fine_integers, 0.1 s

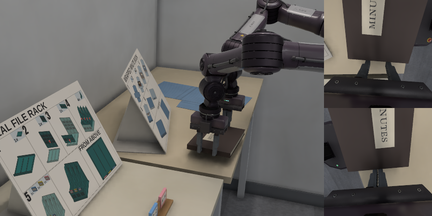R 453 -79 45, -1 -2 -100, 99 -14 0, 2. L 484 149 45, 0 1 -100, -99 13 1, 40. Base. Camera 305 1344 650, 25 -90 -36, -96 -28 3
45297,-7928,4470,23617,20560,-252,189,48395,14852,4532,-20693,23550,221,3997,0,0,0

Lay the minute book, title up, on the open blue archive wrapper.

45385,-7358,4697,23666,20681,1,587,48369,14166,4738,-20699,23672,24,3987,644,-530,-219
